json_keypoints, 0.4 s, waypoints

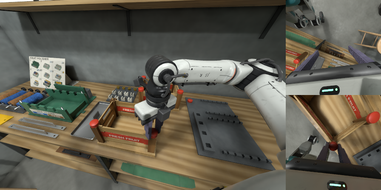R 340 -140 178, 0 0 -100, 23 -97 0, 36. L 381 380 298, 0 0 -100, 0 100 0, 128. Base. Camera 152 -29 526, 75 -27 -60, -34 -94 0
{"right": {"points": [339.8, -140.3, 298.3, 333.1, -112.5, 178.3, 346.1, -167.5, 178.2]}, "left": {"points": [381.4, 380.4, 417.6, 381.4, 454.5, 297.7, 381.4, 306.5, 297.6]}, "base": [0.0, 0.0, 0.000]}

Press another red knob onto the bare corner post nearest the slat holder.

{"right": {"points": [339.7, -140.1, 291.8, 334.1, -117.5, 171.9, 344.8, -162.3, 171.8]}, "left": {"points": [381.2, 380.6, 417.4, 381.2, 454.6, 297.4, 381.2, 306.6, 297.4]}, "base": [0.0, -0.1, 0.000]}
